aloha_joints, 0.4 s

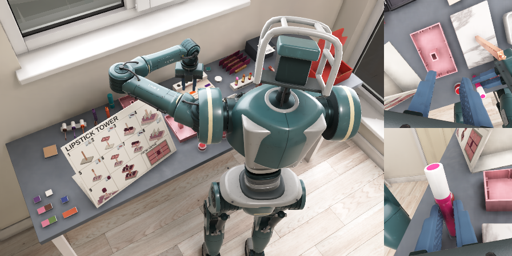R joints 57 1 -109 56 -22 59 -119, 286 156 51, -63 72 -29, 75 66 0, 16. L joints 99 63 -102 121 -88 85 -130, 384 259 240, -1 0 -100, -11 -99 0, 32. Torso joints 482. Base. Camera -686 321 1366, 60 -5 -80, -4 -100 2
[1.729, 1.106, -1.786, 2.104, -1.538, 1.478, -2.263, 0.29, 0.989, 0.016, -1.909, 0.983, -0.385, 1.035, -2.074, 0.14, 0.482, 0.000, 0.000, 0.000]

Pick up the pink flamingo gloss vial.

[1.723, 1.074, -1.783, 2.084, -1.537, 1.475, -2.273, 0.28, 1.007, 0.032, -1.906, 1.025, -0.386, 1.020, -2.055, 0.00, 0.482, 0.000, 0.000, 0.000]
